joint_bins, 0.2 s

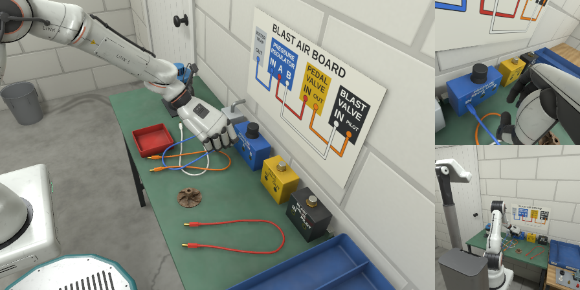R joints -16 27 107 -77 49 121, 706 54 104, 28 7 -96, 43 -90 6, 11, tips 24 44 154, 25 90 157, 9 62 105, -14 57 94, -30 56 85. Torso joints 513. Base. Camera 353 -635 796, 33 66 -67, 90 -44 1

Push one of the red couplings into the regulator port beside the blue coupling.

139 114 148 117 99 123 21 128 128 128 128 128 128 128 128 128 128 128 128 128 128 128 128 128 128 128
